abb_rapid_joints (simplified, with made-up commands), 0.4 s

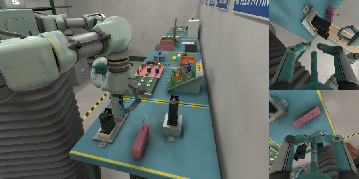R joints 90 51 -90 105 -126 110 9, 487 -274 134, 0 0 -100, -99 -16 0, 0, tips 0 -8 133, 7 4 133, -7 4 132. L joints 90 39 -115 126 -124 16 69, 391 -29 122, 7 -83 -55, 85 -24 47, 20, tips 0 18 146, 15 -9 147, -15 -9 146. Torso joints 346. Camera 515 -701 438, 2 89 -46, 100 -6 -5
T_ROB_R: MoveAbsJ [90.0,50.7,-89.5,105.0,-126.0,110.0,9.2], v10, fine, tool0;
T_ROB_R: g_MoveTo 0.0;
T_ROB_R: Set_thumb [0.0,-7.7,132.9];
T_ROB_R: Set_index [7.0,3.9,132.9];
T_ROB_R: Set_middle [-6.8,4.2,132.3];
T_ROB_L: MoveAbsJ [89.8,39.2,-115.0,125.9,-124.4,15.9,68.6], v10, fine, tool0;
T_ROB_L: g_MoveTo 19.7;
T_ROB_L: Set_thumb [0.0,17.9,146.4];
T_ROB_L: Set_index [15.5,-8.9,146.7];
T_ROB_L: Set_middle [-15.4,-9.1,146.2];
Set_torso [346.1];

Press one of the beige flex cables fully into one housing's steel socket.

T_ROB_R: MoveAbsJ [87.7,48.6,-87.1,119.3,-127.5,112.0,24.6], v200, fine, tool0;
T_ROB_R: Set_thumb [0.0,-5.1,131.2];
T_ROB_R: Set_index [3.9,2.0,131.0];
T_ROB_R: Set_middle [-4.8,2.2,131.3];
T_ROB_L: MoveAbsJ [89.9,39.1,-115.1,125.9,-124.4,15.9,68.6], v10, fine, tool0;
T_ROB_L: g_MoveTo 20.1;
T_ROB_L: Set_thumb [0.0,17.3,146.0];
T_ROB_L: Set_index [15.4,-8.8,146.8];
T_ROB_L: Set_middle [-15.3,-9.1,145.9];
